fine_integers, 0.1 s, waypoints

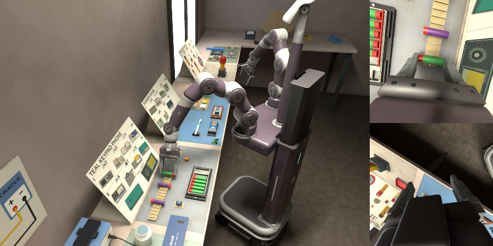R 401 -375 945, 35 -20 -91, -82 41 -40, 94. L 225 608 840, -21 37 -90, 87 49 -1, 64. Base. Camera -509 1263 1795, 57 -60 -56, -74 -67 -2
40121,-37472,94539,-15153,24596,-5313,9400,22537,60765,83958,-13897,-23630,-3008,6368,0,0,0

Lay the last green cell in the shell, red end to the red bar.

40129,-37498,94524,-15149,24592,-5310,9400,23493,58880,88874,-12183,-24969,-4011,5379,-20,-5,-1
